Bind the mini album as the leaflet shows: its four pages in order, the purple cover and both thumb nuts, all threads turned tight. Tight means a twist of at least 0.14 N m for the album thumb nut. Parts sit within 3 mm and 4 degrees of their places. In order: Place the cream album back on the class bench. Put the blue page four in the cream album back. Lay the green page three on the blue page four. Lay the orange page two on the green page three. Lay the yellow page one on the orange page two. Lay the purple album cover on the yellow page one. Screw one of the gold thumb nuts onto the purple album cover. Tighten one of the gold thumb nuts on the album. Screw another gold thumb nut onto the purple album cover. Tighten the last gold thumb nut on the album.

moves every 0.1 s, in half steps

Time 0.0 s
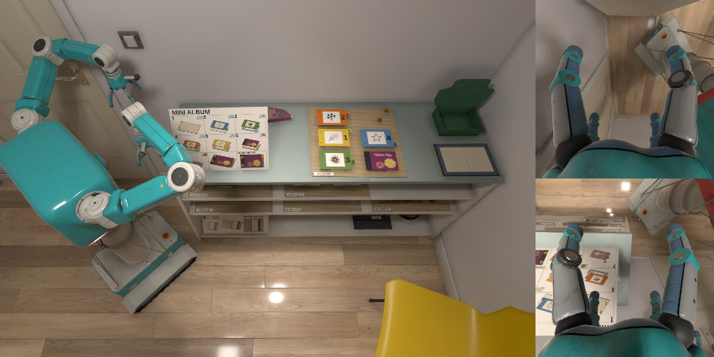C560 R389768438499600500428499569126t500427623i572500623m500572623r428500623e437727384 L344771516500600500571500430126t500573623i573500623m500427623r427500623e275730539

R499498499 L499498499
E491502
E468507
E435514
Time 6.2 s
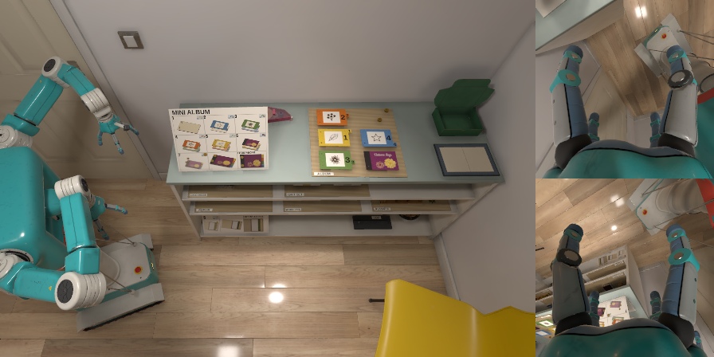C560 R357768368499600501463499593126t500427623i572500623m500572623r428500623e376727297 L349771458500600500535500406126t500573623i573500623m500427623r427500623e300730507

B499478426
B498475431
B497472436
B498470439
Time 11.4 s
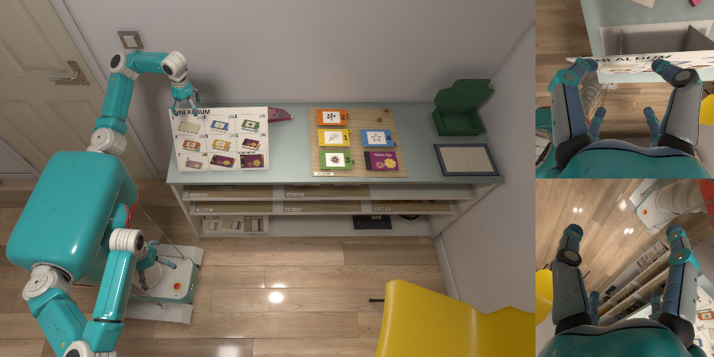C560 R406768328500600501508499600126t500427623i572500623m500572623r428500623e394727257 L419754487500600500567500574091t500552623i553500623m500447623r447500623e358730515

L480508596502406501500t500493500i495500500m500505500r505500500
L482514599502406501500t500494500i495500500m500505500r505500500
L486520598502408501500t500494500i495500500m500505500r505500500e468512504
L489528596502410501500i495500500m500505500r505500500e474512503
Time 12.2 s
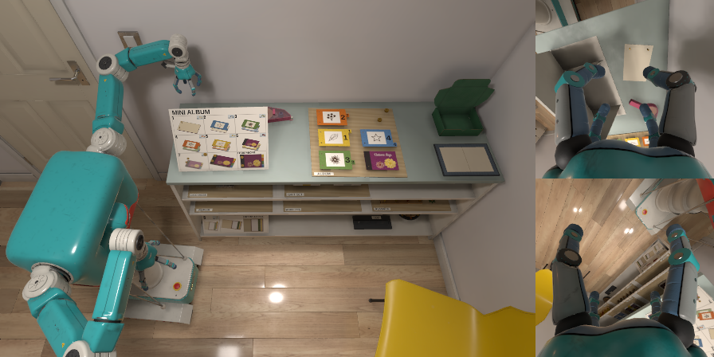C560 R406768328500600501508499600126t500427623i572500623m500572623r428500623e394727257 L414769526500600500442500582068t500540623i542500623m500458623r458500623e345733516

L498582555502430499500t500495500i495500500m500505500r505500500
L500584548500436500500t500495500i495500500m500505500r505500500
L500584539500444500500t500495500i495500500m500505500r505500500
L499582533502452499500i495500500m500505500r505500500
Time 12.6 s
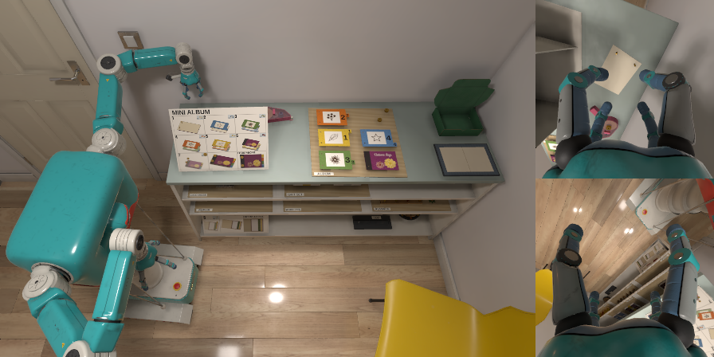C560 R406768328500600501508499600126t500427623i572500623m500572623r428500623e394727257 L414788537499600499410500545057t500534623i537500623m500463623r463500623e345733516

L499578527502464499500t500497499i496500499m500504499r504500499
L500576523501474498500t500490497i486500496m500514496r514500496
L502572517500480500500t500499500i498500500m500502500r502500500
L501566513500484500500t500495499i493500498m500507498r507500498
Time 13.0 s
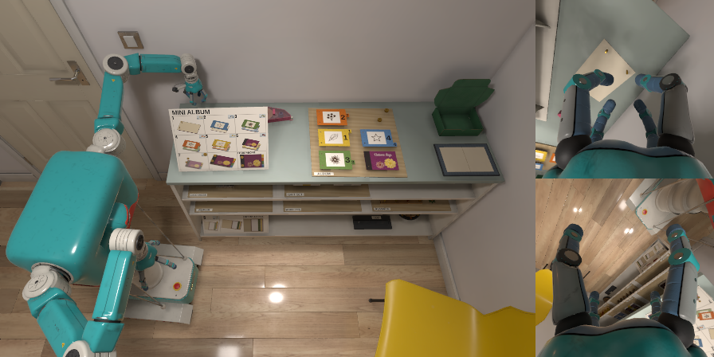C560 R406768328500600501508499600126t500427623i572500623m500572623r428500623e394727257 L415805542500600500403500523041t500527622i527500621m500473621r473500621e349734516

L501554511500490500500t500505502i504500502m500496502r496500502
L500542508501492498500
L501528504501494498500t500504501
L499516504500496500500
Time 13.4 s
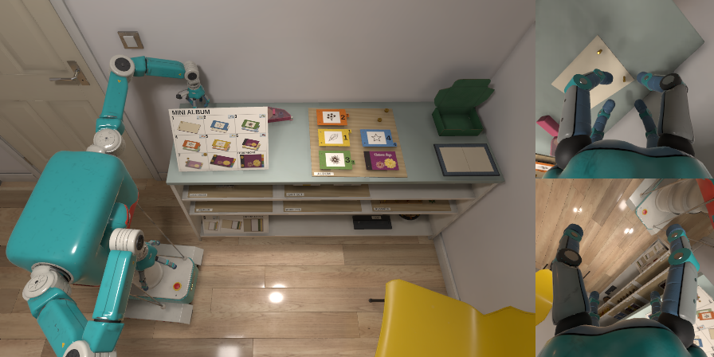C560 R406768328500600501508499600126t500427623i572500623m500572623r428500623e394727257 L415815544500600500401500516048t500531623i530500623m500470623r469500623e353735517

L499506502
Li501500500m500499500r499500500
L498498499
hold
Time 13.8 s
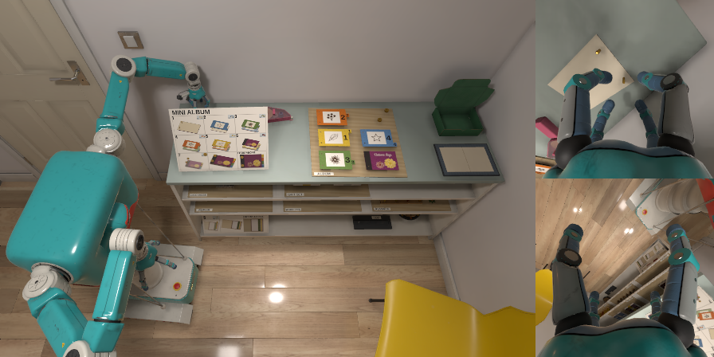C560 R406768328500600501508499600126t500427623i572500623m500572623r428500623e394727257 L415817544500600500401500516049t500532623i531500623m500469623r469500623e354735517

hold
hold
L500496500
L500494500
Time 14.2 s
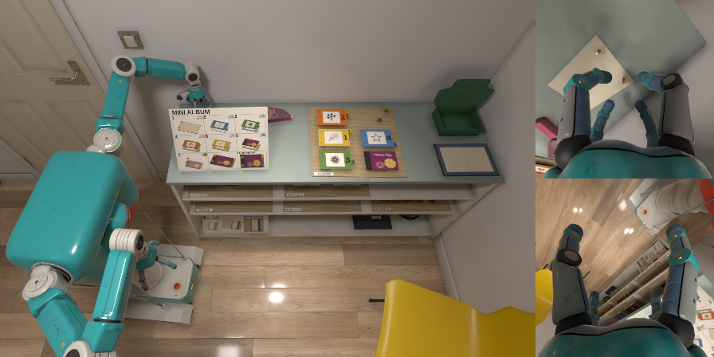C560 R406768328500600501508499600126t500427623i572500623m500572623r428500623e394727257 L415817544500600500401500516050t500532623i532500623m500468623r468500623e354735517

hold
hold
hold
L500500500t500498499i496500499m500504499r504500499
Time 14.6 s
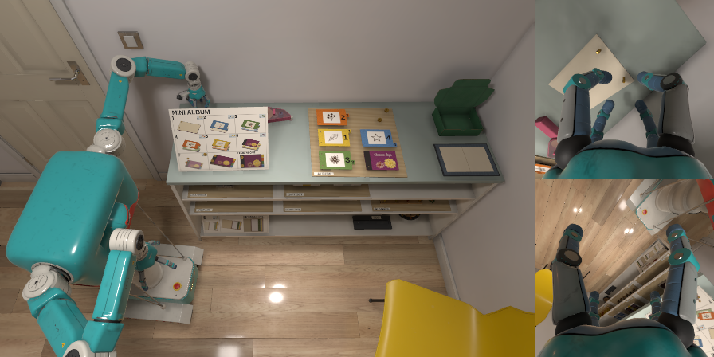C560 R406768328500600501508499600126t500427623i572500623m500572623r428500623e394727257 L416816544500600500401500516050t500532623i532500623m500468623r468500623e354735517

L500504500t500493498i490500497m500510497r510500497
L502510501t500495500i495500500m500505500r505500500
L503516503i497500501m500503501r503500501
L503520503t500498501i498500501m500502501r502500501
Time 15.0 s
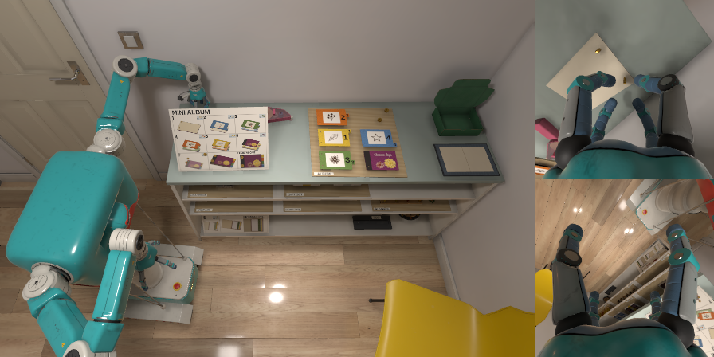C560 R406768328500600501508499600126t500427623i572500623m500572623r428500623e394727257 L416819544500600500401500516039t500526623i526500623m500474623r474500623e356736517

L503520503t500499500i498500500m500502500r502500500
L503518503t500493498i490500497m500510497r510500497
L503518503t500496500i495500500m500505500r505500500
L503518503
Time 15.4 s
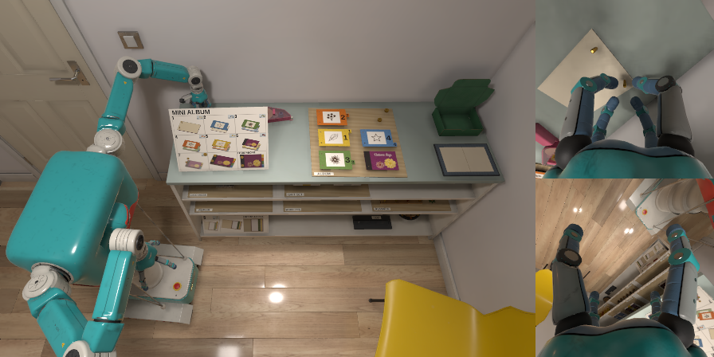C560 R406768328500600501508499600126t500427623i572500623m500572623r428500623e394727257 L417823545500600500401500516030t500523622i521500622m500479622r479500622e359737517

L501516502t500498501i498500501m500502501r502500501
L500512500t500497501i497500501m500503501r503500501
L500510500t500496500i496500500m500504500r504500500
L500510500t500495500i496500500m500504500r504500500
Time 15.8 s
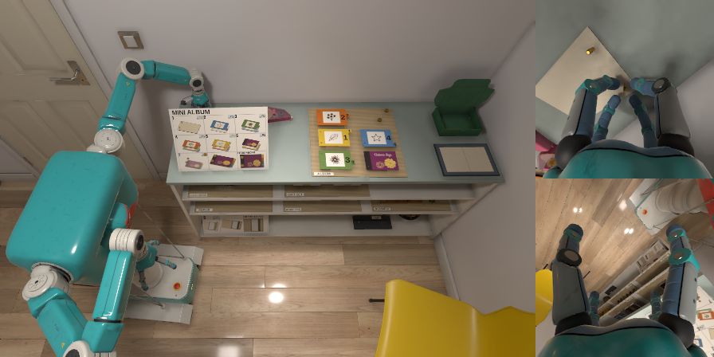C560 R406768328500600501508499600126t500427623i572500623m500572623r428500623e394727257 L418827545500600500401500516023t500519623i518500623m500482623r482500623e361738517

L498508499t500495500i495500500m500505500r505500500
L498506499t500496500i495500500m500505500r505500500
Lt500495500i495500500m500505500r505500500
Lt500498499i497500499m500503499r503500499
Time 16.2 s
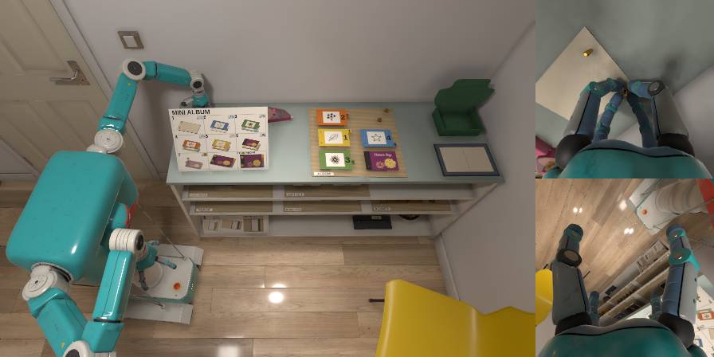C560 R406768328500600501508499600126t500427623i572500623m500572623r428500623e394727257 L418829545500600500401500516014t500514623i513500623m500487623r487500623e362738517

Lt500494498i492500496m500508496r508500496
Lt500497500i497500500m500503500r503500500
Lt500497501i497500501m500503501r503500501
Lt500498502i498500502m500502502r502500502
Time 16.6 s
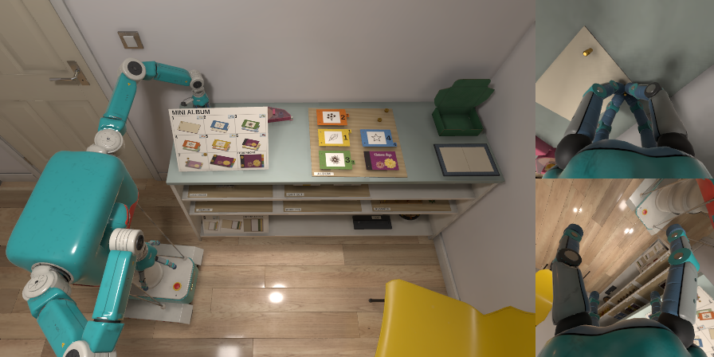C560 R406768328500600501508499600126t500427623i572500623m500572623r428500623e394727257 L418829545500600500401500516005t500509623i509500623m500491623r491500623e362738517

Lt500496500i496500500m500504500r504500500
Lt500494500i494500500m500506500r506500500
Lt500496498i494500497m500506497r506500497
Lt500491494i486500491m500514491r514500491
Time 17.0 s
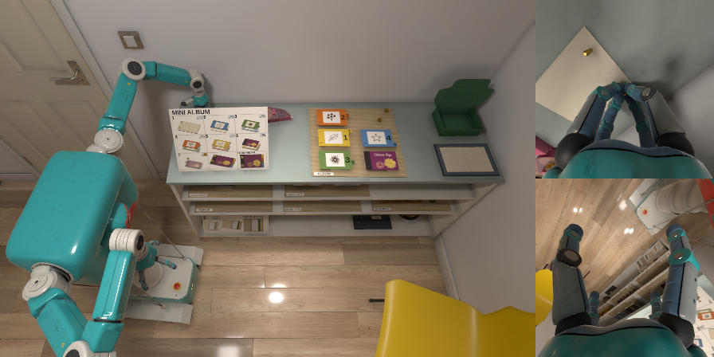C560 R406768328500600501508499600126t500427623i572500623m500572623r428500623e394727257 L418828545500600500401500516001t500507625i507500625m500493625r493500625e362738517

Lt500485489i478500484m500521484r522500484
Lt500484489i477500483m500522484r523500483
L498498499i478500484m500521485r522500484
hold
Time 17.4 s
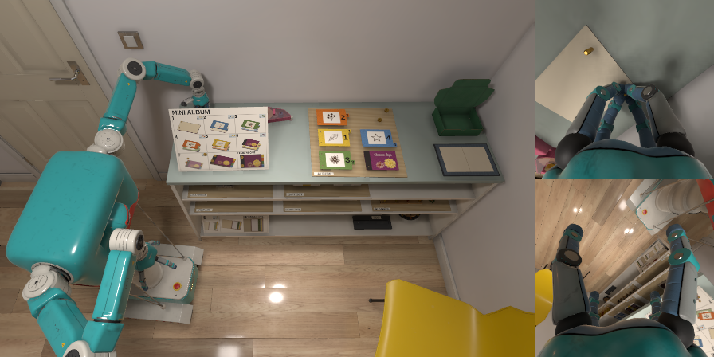C560 R406768328500600501508499600126t500427623i572500623m500572623r428500623e394727257 L418829545500600500401500516000t500507623i506500623m500495623r494500623e362738517

Lm500520486
L500490500
L500482500
L498474499
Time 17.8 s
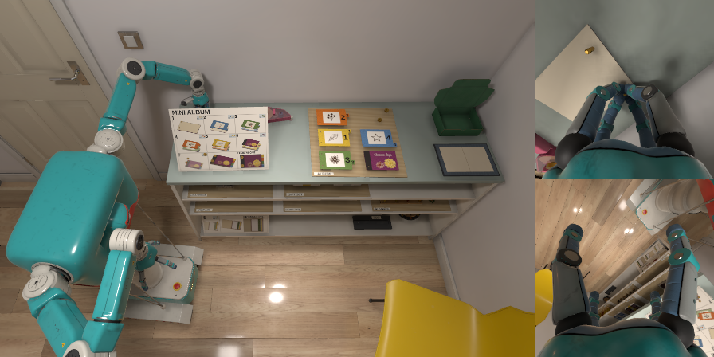C560 R406768328500600501508499600126t500427623i572500623m500572623r428500623e394727257 L418827545500600500401500516000t500507623i506500623m500495623r494500623e361738517

L498466499
L500462500
L500462500
L498470499
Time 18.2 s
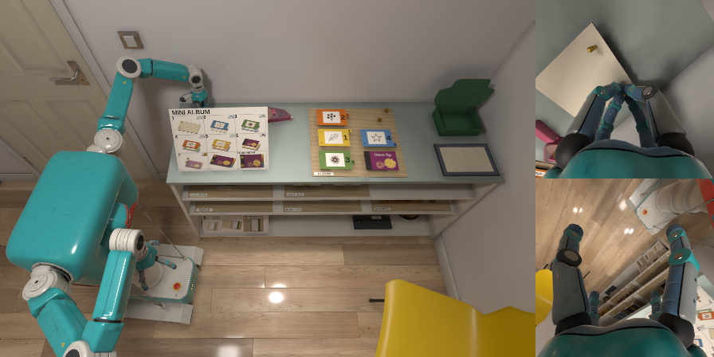C560 R406768328500600501508499600126t500427623i572500623m500572623r428500623e394727257 L418820545500600500401500516000t500506623i506500623m500494623r494500623e358736517

L498480501
L499488502
hold
hold
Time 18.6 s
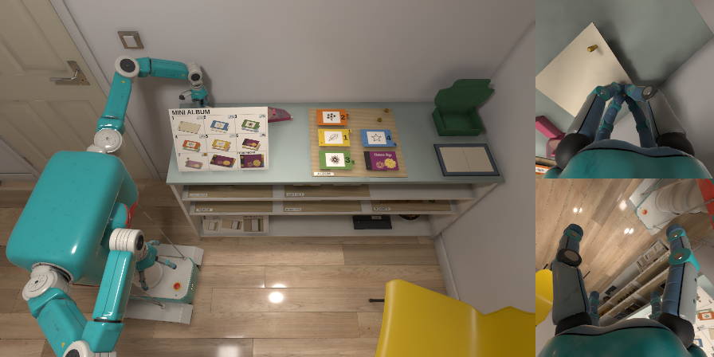C560 R406768328500600501508499600126t500427623i572500623m500572623r428500623e394727257 L418818545500600500401500516000t500506623i506500623m500494623r494500623e357736517

L498486499
L498474499
L500456500
L501440498
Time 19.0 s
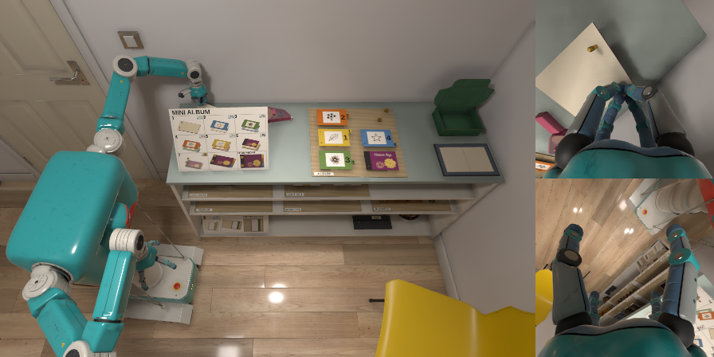C560 R406768328500600501508499600126t500427623i572500623m500572623r428500623e394727257 L418813545500600500401500516000t500506623i506500623m500494623r494500623e355735517

L498430499
L498426499
L500428500
L500434500
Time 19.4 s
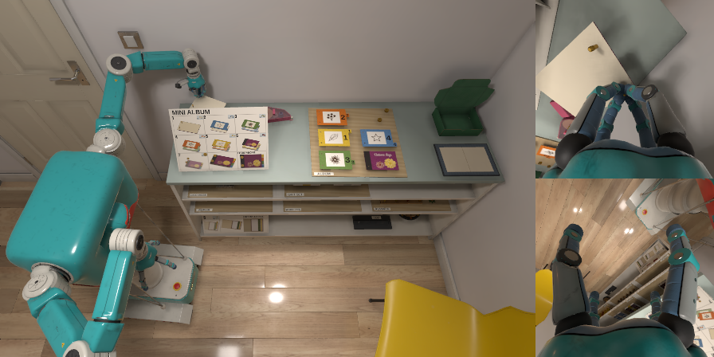C560 R406768328500600501508499600126t500427623i572500623m500572623r428500623e394727257 L418797545500600500401500516000t500506623i506500623m500494623r494500623e352733516

L500450500
L500468500
L498484499
hold
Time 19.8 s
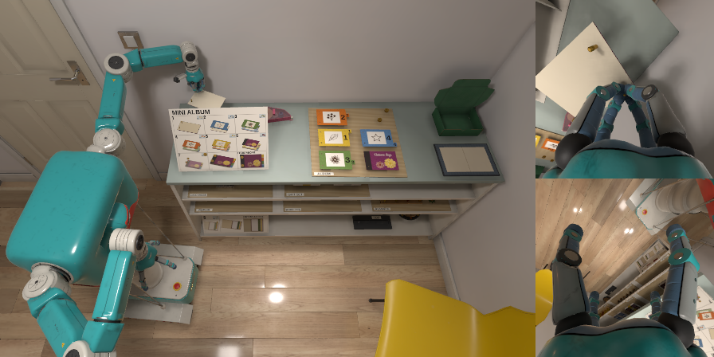C560 R406768328500600501508499600126t500427623i572500623m500572623r428500623e394727257 L418790545500600500401500516000t500506623i506500623m500494623r494500623e351733516

hold
hold
hold
hold
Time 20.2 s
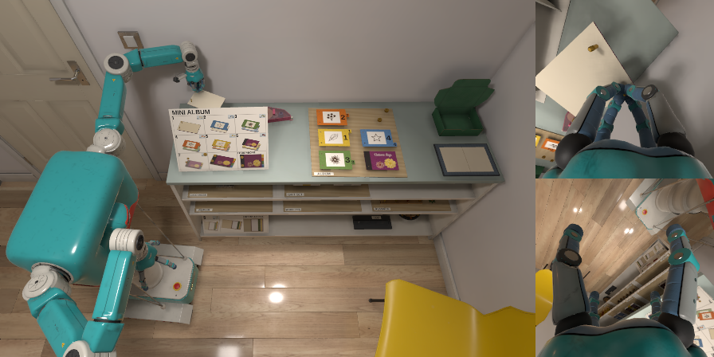C560 R406768328500600501508499600126t500427623i572500623m500572623r428500623e394727257 L418790545500600500401500516000t500506623i506500623m500494623r494500623e351733516

hold
L500496500
Le503490497
hold
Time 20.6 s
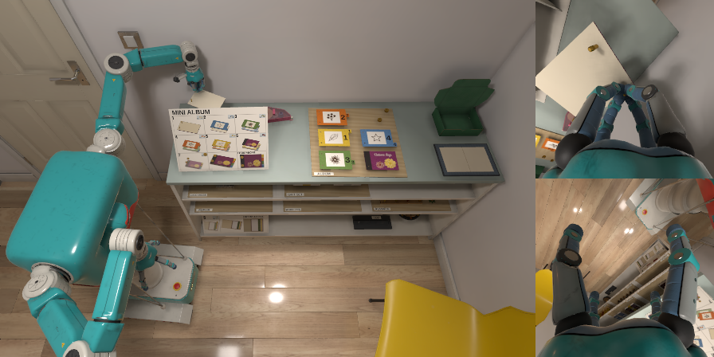C560 R406768328500600501508499600126t500427623i572500623m500572623r428500623e394727257 L418790545500600500401500516000t500506623i506500623m500494623r494500623e351732516

Lt500486491i478501484r521501485e503488495
L500496500
Le503488495
hold
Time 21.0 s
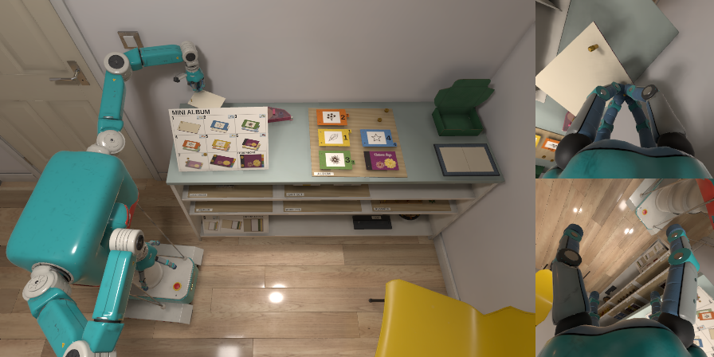C560 R406768328500600501508499600126t500427623i572500623m500572623r428500623e394727257 L418790545500600499401500516000t500506623i506500623m500494623r494500623e352730515

Le503488495
L500496500i478501483r521501485
L500496500e506486493
Le506484491
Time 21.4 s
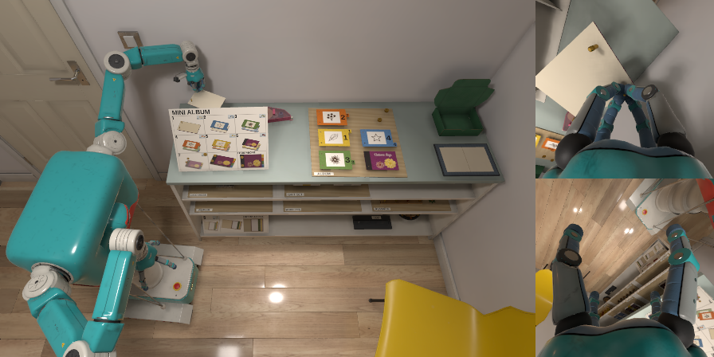C560 R406768328500600501508499600126t500427623i572500623m500572623r428500623e394727257 L418790545500600499401500516000t500506623i506500623m500494623r494500623e353727514

hold
Li478501484r521501485e506486491
Le509480488
Le509480488
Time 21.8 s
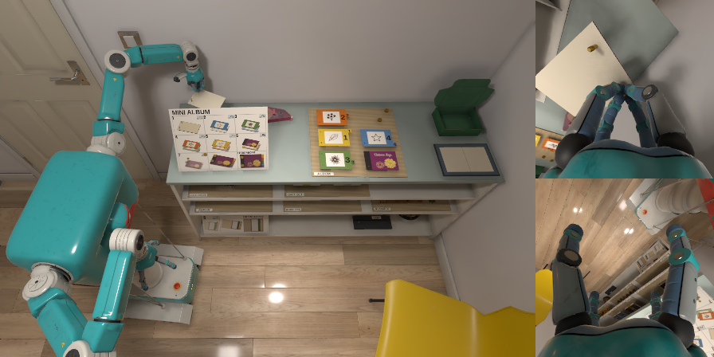C560 R406768328500600501508499600126t500427623i572500623m500572623r428500623e394727257 L418790545500600499401500516000t500506623i506500623m500494623r494500623e355724512

L501496498e509482488
Li478501484r521501485e512480487
Li478501484r521501485e515478483
Li478501484r521501485e517476482
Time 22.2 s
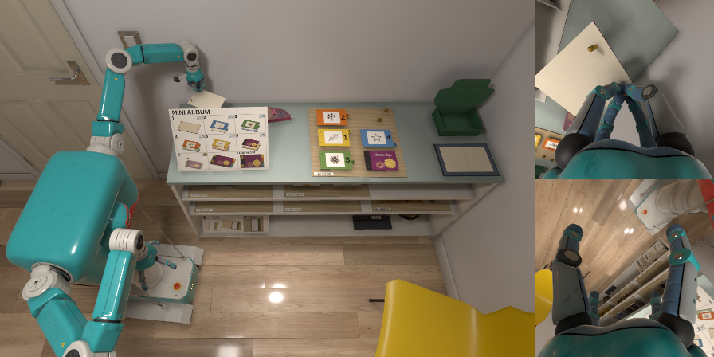C560 R406768328500600501508499600126t500427623i572500623m500572623r428500623e394727257 L418790545500600499401500515000t500506623i506500623m500494623r494500623e357719509

Li478501484r521501485e520478480
L500498500i478501484r521501485e522478479
Li478501484r521501485e525478476
L498498499502502501500i478501484m501521485r521501485e526478474
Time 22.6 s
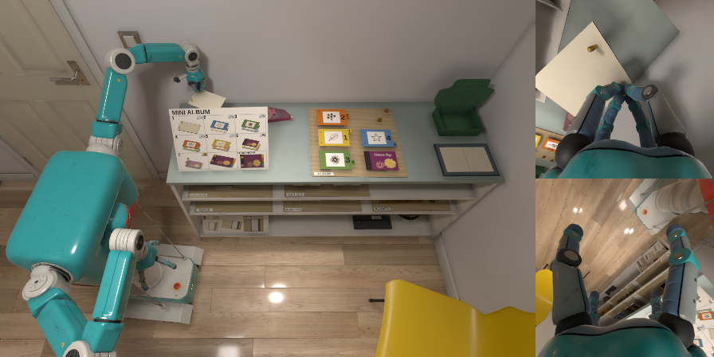C560 R406768328500600501508499600126t500427623i572500623m500572623r428500623e394727257 L418790545500600499401500515000t500506623i506500623m500494623r494500623e362715504

Li478501484m501521485r521501485e522484479
L500496500i478501484m501521485r521501485
Li478501484m501521485r521501485
L498498499i478501484m501521485r521501485
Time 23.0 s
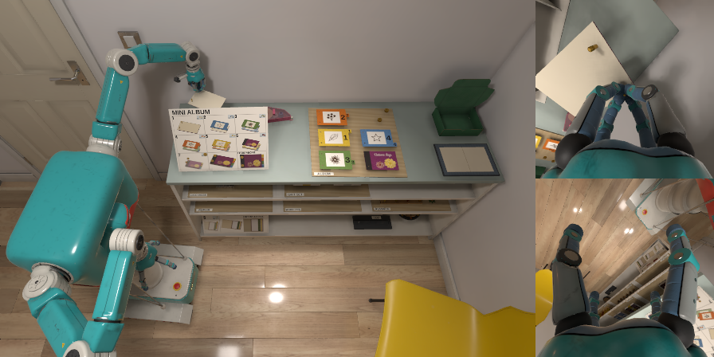C560 R406768328500600501508499600126t500427623i572500623m500572623r428500623e394727257 L418790545500600500401500516000t500506623i506500623m500494623r494500623e365713501

Li478501484m501521485r521501485
Li478501484m501521485r521502485
Li478502484m501521485r521502485 B501500500
Li478502484m501521485r521502485 B506500499
